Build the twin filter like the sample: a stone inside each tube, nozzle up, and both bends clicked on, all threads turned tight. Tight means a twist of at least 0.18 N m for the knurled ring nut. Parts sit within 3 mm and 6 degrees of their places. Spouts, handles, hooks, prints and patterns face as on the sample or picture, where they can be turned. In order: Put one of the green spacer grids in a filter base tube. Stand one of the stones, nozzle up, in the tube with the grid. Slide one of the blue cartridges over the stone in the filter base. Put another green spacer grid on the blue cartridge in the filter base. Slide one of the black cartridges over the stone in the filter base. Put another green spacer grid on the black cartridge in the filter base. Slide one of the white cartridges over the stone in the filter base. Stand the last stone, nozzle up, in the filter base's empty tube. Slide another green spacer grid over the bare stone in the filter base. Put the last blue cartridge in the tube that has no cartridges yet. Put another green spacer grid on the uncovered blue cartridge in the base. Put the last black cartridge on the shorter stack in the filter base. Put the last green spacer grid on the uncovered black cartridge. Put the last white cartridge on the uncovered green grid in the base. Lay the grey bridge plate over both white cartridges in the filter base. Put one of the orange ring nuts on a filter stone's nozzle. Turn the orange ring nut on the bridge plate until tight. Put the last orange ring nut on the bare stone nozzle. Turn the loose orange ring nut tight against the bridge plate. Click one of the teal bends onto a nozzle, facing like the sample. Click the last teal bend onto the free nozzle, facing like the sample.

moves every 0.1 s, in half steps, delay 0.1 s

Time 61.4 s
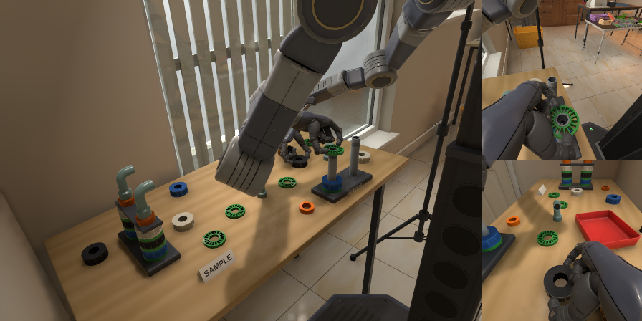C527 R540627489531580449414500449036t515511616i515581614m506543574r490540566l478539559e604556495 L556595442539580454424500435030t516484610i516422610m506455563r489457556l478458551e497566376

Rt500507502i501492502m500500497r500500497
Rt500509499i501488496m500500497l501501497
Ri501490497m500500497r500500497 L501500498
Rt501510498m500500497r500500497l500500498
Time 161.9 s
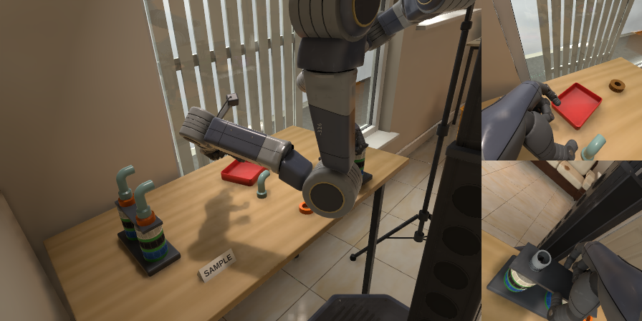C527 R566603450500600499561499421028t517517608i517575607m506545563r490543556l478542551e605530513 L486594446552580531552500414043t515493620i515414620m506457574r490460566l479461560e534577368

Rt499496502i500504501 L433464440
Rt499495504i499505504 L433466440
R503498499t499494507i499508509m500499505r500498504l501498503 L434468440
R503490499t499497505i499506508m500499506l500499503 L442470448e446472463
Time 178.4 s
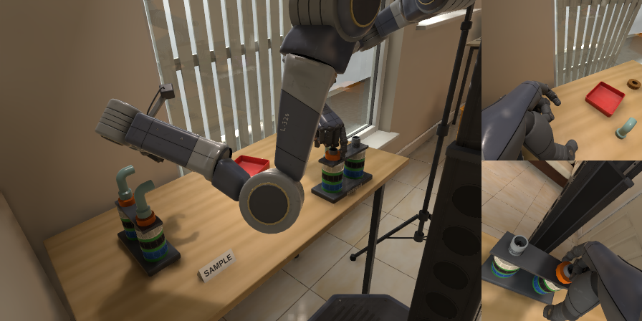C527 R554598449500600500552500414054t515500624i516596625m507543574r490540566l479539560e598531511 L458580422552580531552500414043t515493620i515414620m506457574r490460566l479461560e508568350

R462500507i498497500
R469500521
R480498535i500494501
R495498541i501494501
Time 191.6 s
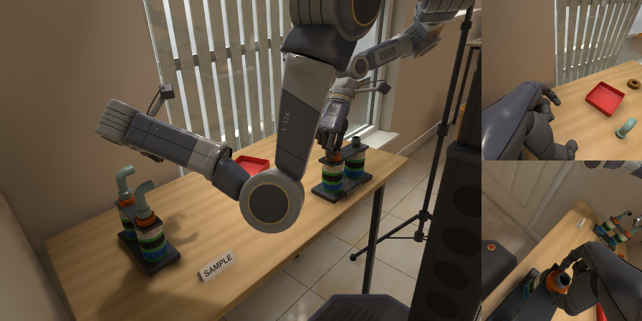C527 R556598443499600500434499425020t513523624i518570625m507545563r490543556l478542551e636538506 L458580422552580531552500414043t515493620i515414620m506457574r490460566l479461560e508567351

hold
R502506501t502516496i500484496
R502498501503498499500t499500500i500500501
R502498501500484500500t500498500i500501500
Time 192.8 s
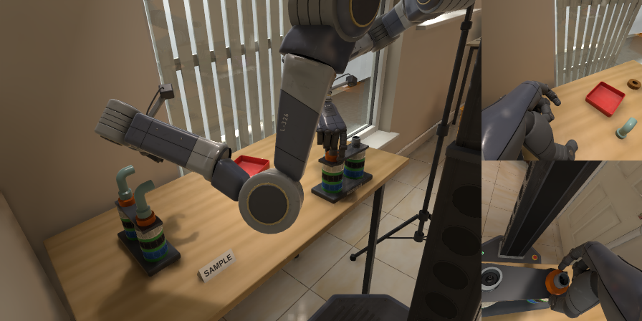C527 R556597443500600500525500403028t513517624i518576625m507545563r490543556l478542551e608532513 L458580422552580531552500414043t515493620i515414620m506457574r490460566l479461560e508567350

R501500498500456500500i497501500m500500506r500499504l500498504
R503500499500478500500m500500506r501497505l501498506
Rm500499505r501498504
Rl501499504
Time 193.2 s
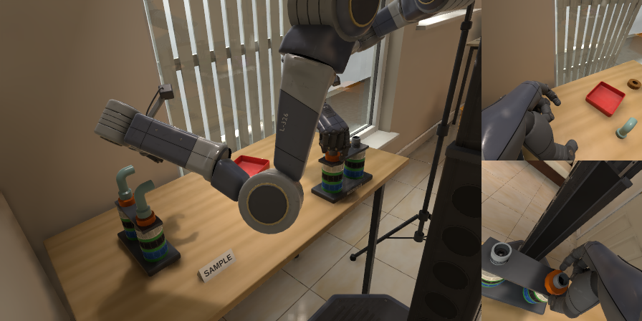C527 R556597443500600500551500414029t514517624i516577625m507544570r490541561l478540555e596530511 L458580422552580531552500414043t515493620i515414620m506457574r490460566l479461560e508567350

Rt501504500i500497500m500500502r500501504
Rt501507501i500493501
Rt501508499i500492499r499501501
Rt500501500i500498500r499500500
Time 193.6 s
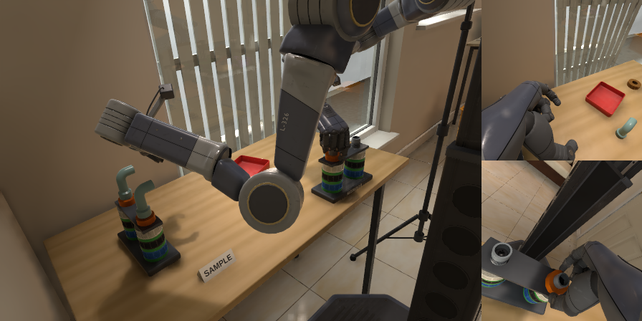C527 R556597443500600500551500414023t515520624i515573626m507544574r491540566l479539559e596530511 L458580422552580531552500414043t515493620i515414620m506457574r490460566l479461560e508567350

Rt501508499i501490498
Rt502520495i503479494m500500497r500500497l500501498
Rt503532490i505468489l501500497
Ri504469489m500500497r500500497l501501497
Rt503531490i502469489m500500497r500500497l501501497
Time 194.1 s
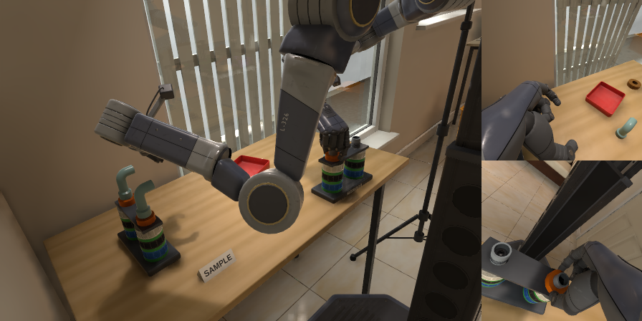C527 R556597443500600500551500414019t514523624i520571625m507544571r490540563l479539557e596530511 L458580422552580531552500414043t515493620i515414620m506457574r490460566l479461560e508567350

R504504502t506531490m500500497r500500497
R500508500m500500497l500500498
R500512500m500500497r500501497l500500498
R500514500
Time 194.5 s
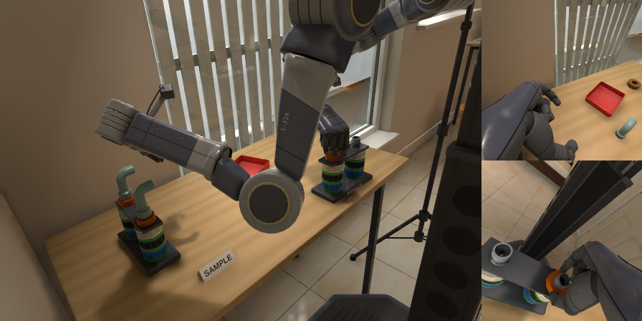C527 R556598443500600500551500414019t514523624i514570625m507544568r490540561l479540555e596531511 L458580422552580531552500414043t515493620i515414620m506457574r490460566l479461560e508567350

Rm500500497r500501497l500501498
hold
hold
R502514501500522500500t503531490m500501498r500501499l500501499e522502505
R502514501500546500500
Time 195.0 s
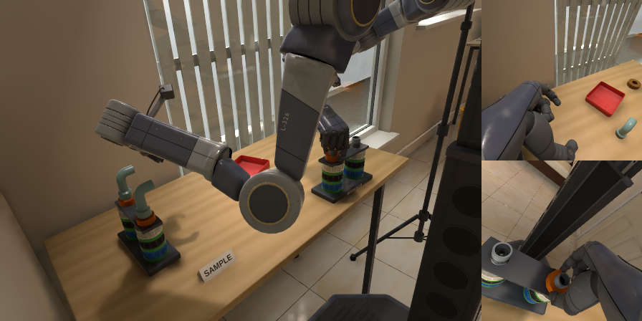C527 R556598443500600500551500414019t515523624i514570625m507544564r490541557l478541552e596531511 L458580422552580531552500414043t515493620i515414620m506457574r490460566l479461560e508567351

R502512501500554500500
R502512501500556500500r499501499
R502514501500556500500e563508501
R500514500500556500500
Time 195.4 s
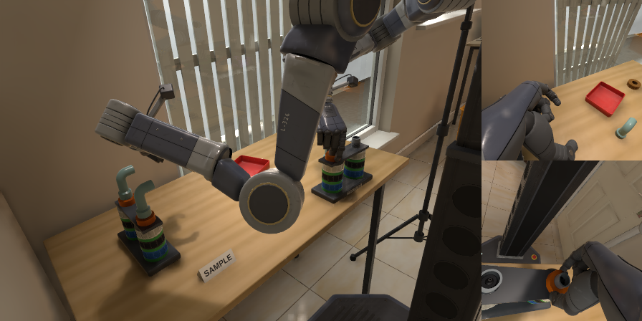C527 R556598443500600500510500401020t514523624i514570625m507545563r490542556l478542551e609532512 L458580422552580531552500414043t515493620i515414620m506457574r490460566l479461560e508567350

R500512500500556500500
R501512503500556500500
R501514503501556498500
R501514503501556498500
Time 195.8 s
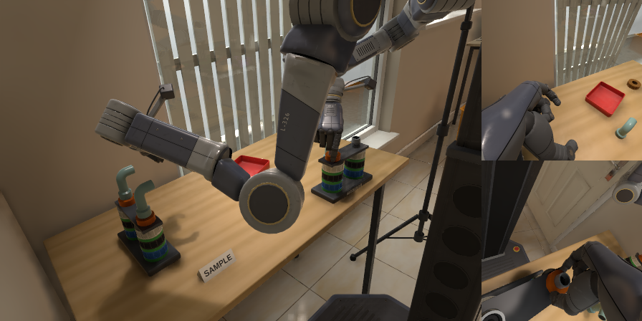C527 R556598443500600500474499403020t514523624i514571625m507545563r489543556l478542551e622533512 L458580422552580531552500414043t515493620i515414620m506457574r490460566l479461560e508567350

R503514503500554500500
R503514503502550501500
R501512503502532501500
R501512503500512500500
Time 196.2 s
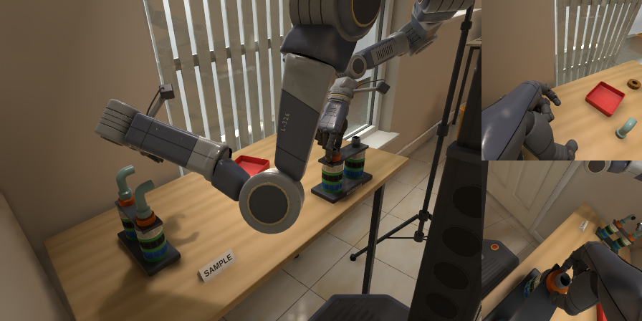C527 R556598442500600500436500423020t513523624i514571625m507545563r489543556l478542551e633536508 L458580422552580531552500414043t515493620i515414620m506457574r490460566l479461560e508567350

hold
R501514503501502498500
hold
hold
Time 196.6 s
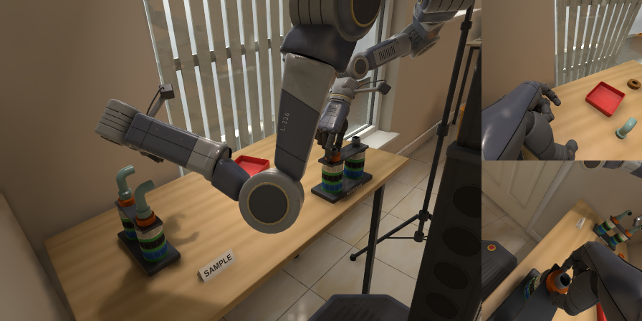C527 R556598442500600499434499425020t513523624i514570625m507545563r489543556l478542551e635537507 L458580422552580531552500414043t515493620i515414620m506457574r490460566l479461560e508567351

R503504503t503524493i504476493
R503498503500498500500t501508499i501492499
R501498503500484500500t500499500i499500500
R501500503500466500500t500498500i500501500
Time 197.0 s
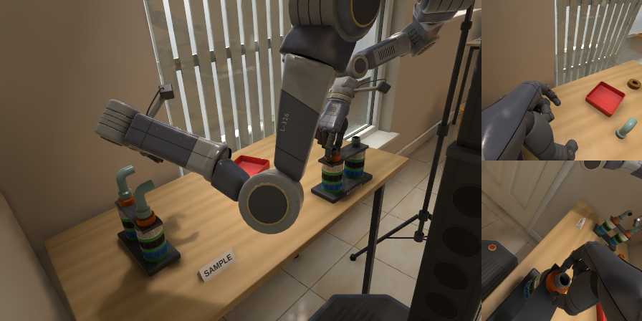C527 R556598443500600499436500423021t514522624i515572625m507545563r489543556l478542551e635537507 L458580422552580531552500414043t515493620i515414620m506457574r490460566l479461560e508567351

R502500501500444500500t499497500i500502500
R503500499500426500500t499496500i501503500
R501500498500418500500t500495500i501503500m500499505r500499502l501498502
R501498498500416500500m500499506r500498506l500499503
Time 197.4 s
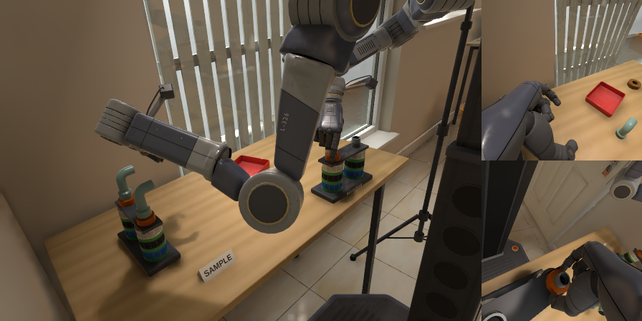C527 R556598443501600500477500403027t513519624i514576625m507545563r489543556l478542551e622531513 L458580422552580531552500414043t515493620i515414620m506457574r490460566l479461560e508567350

R501498498500416500500t501498500i500501500m500500506r500499505l501498506
R501500498499420502500t501500500m499500506e411492493
R503500499499436502500m499500505r500500502l500500503
R503500499500456500500m500499504r500500502l500500502
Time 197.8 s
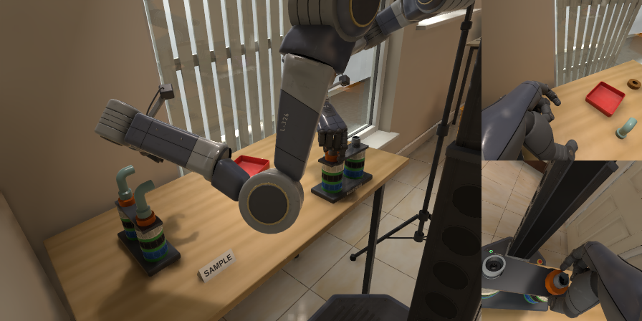C527 R556597443500600500538500407030t514516624i515578625m506544571r490541562l479539557e602529513 L458580422552580531552500414043t515493620i515414620m506457574r490460566l479461560e508567350

R503500499500478500500
Rm500500501r500500502
Rr500500502l501500501
Rt500504500i500495500r500499502
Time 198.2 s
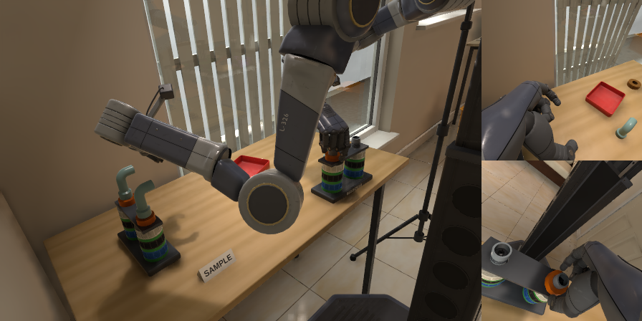C527 R556597443500600500551500414029t515516624i515577625m506543574r490541564l478539558e595529511 L458580422552580531552500414043t515493620i515414620m506457574r490460566l479461560e508567350

Rt500510500
Rt500506500i500494500
Rt501500500i500494500
Rt501500500i500498500
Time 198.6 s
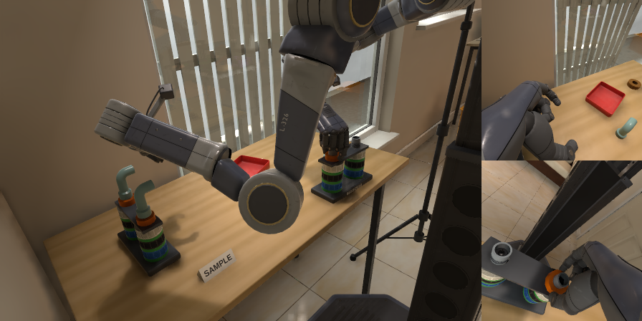C527 R556597443500600500551500414023t515520624i515573626m506543574r490540566l479539559e595529511 L458580422552580531552500414043t515493620i515414620m506457574r490460566l479461560e508567350

Rt501513497i501488497m500500499r500500499l500500499
Rt502525493i503477493m500500497r500500497l500500497
R502500501
Rt502524494m500500497r500500497l501501497
R503504499t503526493i504475492m500500497r500500497l501501498
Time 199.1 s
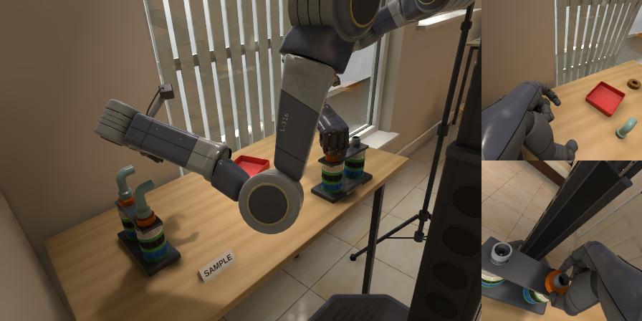C527 R556598443500600500551500414020t514522624i515571625m506544572r490540563l478540557e595529511 L458580422552580531552500414043t515493620i515414620m506457574r490460566l479461560e508567350

R503508499t503529491i504472490m500500497l501501498
R502512501t503531490i504471490m500500497r500501497l500500498
R502514501t504533489i504470489m500500497l500500498
Rm500500497r500501497l500500498
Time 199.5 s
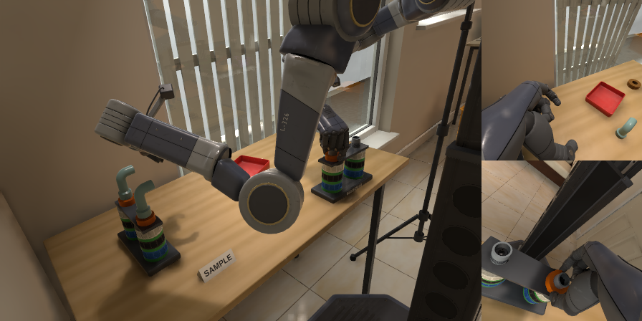C527 R556598443500600500551499414019t514522624i515570625m506544568r490541560l479540554e595529511 L458580422552580531552500414043t515493620i515414620m506457574r490460566l479461560e508567350

Rt504532489m500500497l500501498
hold
Rm500501498r500501498l500501499
R502512501502504501500
R502512501502524501500
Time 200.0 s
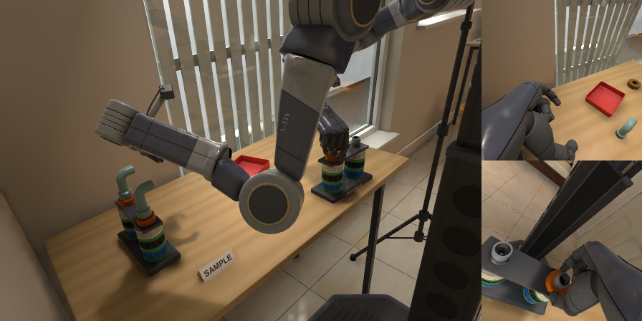C527 R556598443500600500551499414019t514523624i514570625m506544564r490541557l478541552e595529511 L458580422552580531552500414043t515493620i515414620m506457574r490460566l479461560e508567351

R502512501500544500500e547508508
R502512501500554500500e556506507
R502512501500556500500e562510503
R502512501500556500500e563510502
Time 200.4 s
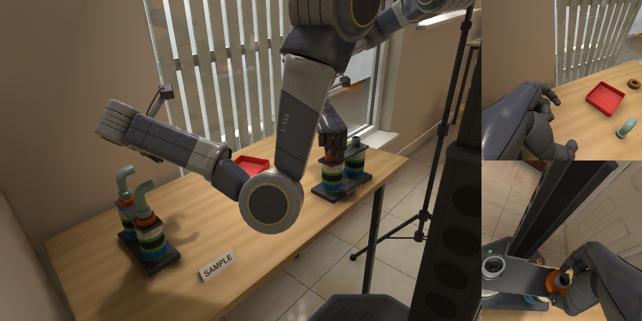C527 R556598443500600500526500403020t514523624i515570625m506545563r490542556l478542551e604530513 L458580422552580531552500414043t515493620i515414620m506457574r490460566l479461560e508567350

R500512500500554500500
R500512500500540500500
R499512502500526500500
R499512502500522500500t509532490r500501500
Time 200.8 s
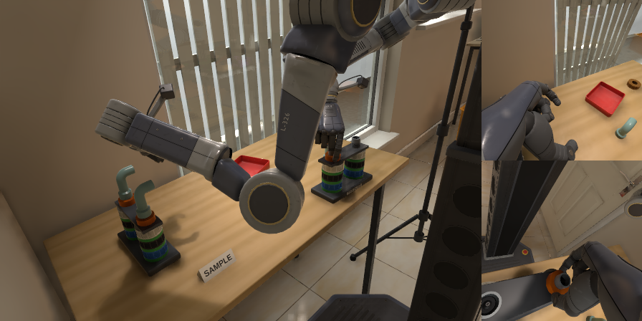C527 R556598443500600499492499400020t511522623i515570625m506545563r490542556l478542551e616531513 L458580422552580531552500414043t515493620i515414620m506457574r490460566l479461560e508567350

R499512502502522501500
R499512502502520501500
R499512502500520500500t511533490
R499512502501520498500
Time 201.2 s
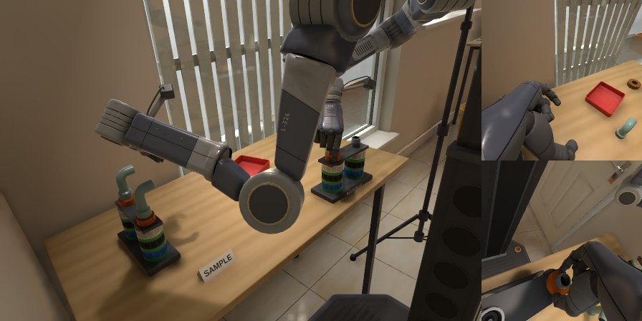C527 R556598443500600500477500403020t510522623i516570625m506545563r490543556l478542551e620531513 L458580422552580531552500414043t515493620i515414620m506457574r490460566l479461560e508567351

R501512503501520498500
R501512503502520501500t513533490e517502497
R501512503502522501500e517502497
R500512504500522500500
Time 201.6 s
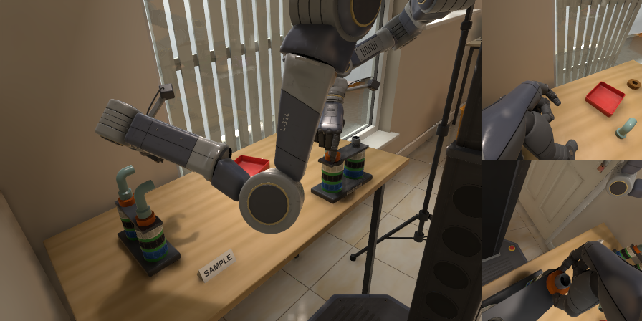C527 R556598442500600500463500407020t509522623i516570625m506545563r490543556l478542551e624531512 L458580422552580531552500414043t515493620i515414620m506457574r490460566l479461560e508567350

R500512504500522500500t514533489i503471490
R503500499500496500500
Rt515533489
R500502500t515534489i504471490
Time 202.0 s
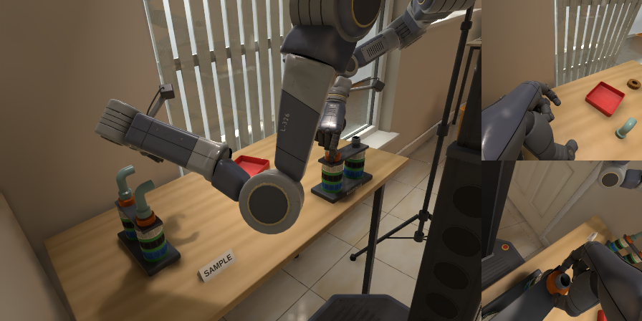C527 R556598442500600500454499411020t509522623i516570625m506545563r490543556l478542551e626531512 L458580422552580531552500414043t515493620i515414620m506457574r490460566l479461560e508567350

hold
hold
hold
hold
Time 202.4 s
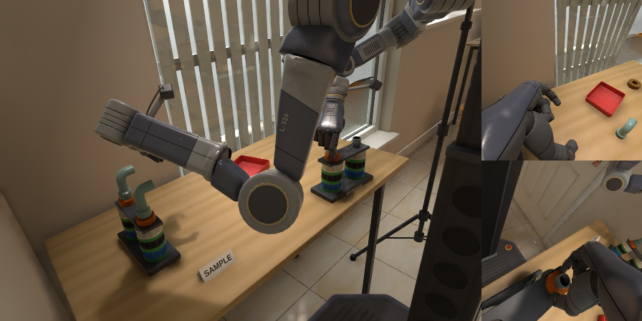C527 R556598443500600500459500409020t512522624i515570625m506545563r490543556l478542551e625531512 L458580422552580531552500414043t515493620i515414620m506457574r490460566l479461560e508567350

hold
hold
hold
hold
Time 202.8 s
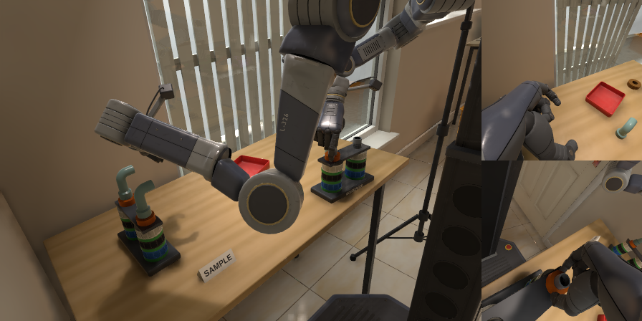C527 R556598443500600500459500409020t512522624i515570625m506545563r490543556l478542551e625531512 L458580422552580531552500414043t515493620i515414620m506457574r490460566l479461560e508567350

Rt513534488
hold
hold
R503502497
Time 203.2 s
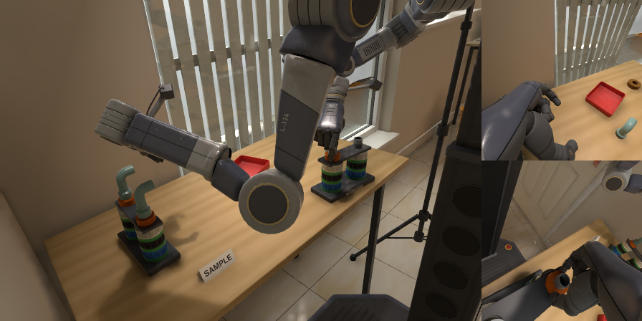C527 R556598443500600500459500409021t513522624i514570625m506545563r490543556l478542551e625531512 L458580422552580531552500414043t515493620i515414620m506457574r490460566l479461560e508567350

hold
R503508497
R503516497500504500500
R503516497500516500500
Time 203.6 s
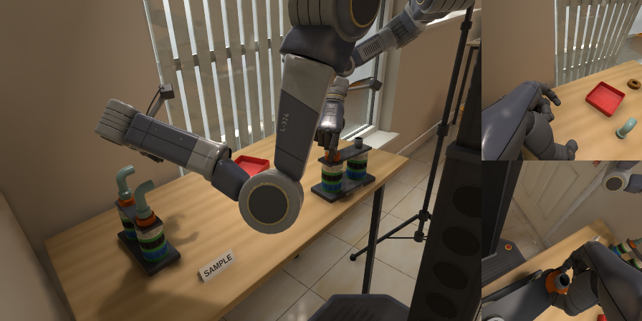C527 R556598443500600500459500409021t514522624i514570625m506545563r490543556l478542551e625531512 L458580422552580531552500414043t515493620i515414620m506457574r490460566l479461560e508567350

R503514497500532500500t504533489i505470489
R503514499500540500500
R503514499498542499500
R499514502500530500500
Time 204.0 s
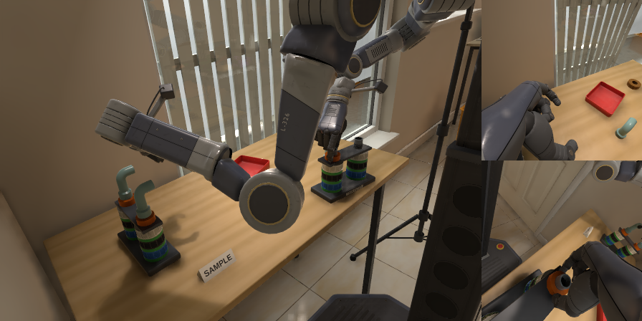C527 R556598442499600500443500418020t507521623i515569624m506545563r490543556l478542551e630534510 L458580422552580531552500414043t515493620i515414620m506457574r490460566l479461560e508567350

hold
R498512504501506498500
hold
hold
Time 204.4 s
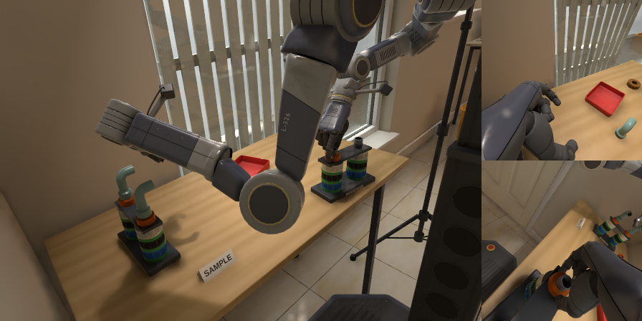C527 R556598442499600500434499425020t503521623i515568624m506545563r490543556l478542551e634537508 L458580422552580531552500414043t515493620i515414620m506457574r490460566l479461560e508567350

R500506504t512529493i503476492
R500498504500500500500t505512499i501490498
R500498504500486500500t500499500i499500500
R500500504500468500500t500498500i500501500
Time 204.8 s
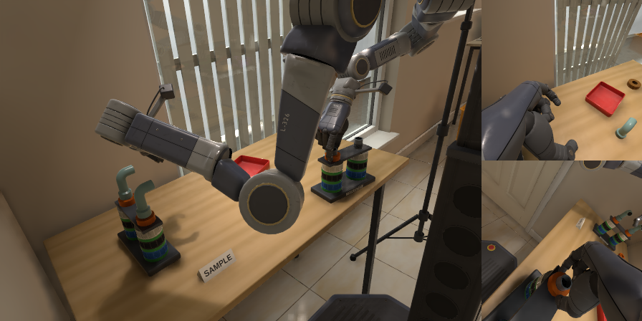C527 R556598442500600500434499425020t503521623i516569625m506545563r490543556l478542551e634536508 L458580422552580531552500414043t515493620i515414620m506457574r490460566l479461560e508567350

R500500504502446501500t499497500i500502500e438466527
R499500502502426501500t499496500i500503500
R500500500500418500500t504495500i500505500m500499504r500499502l501498502
R500498500500418500500t508497501i500506500m500500506r500498506l500499503
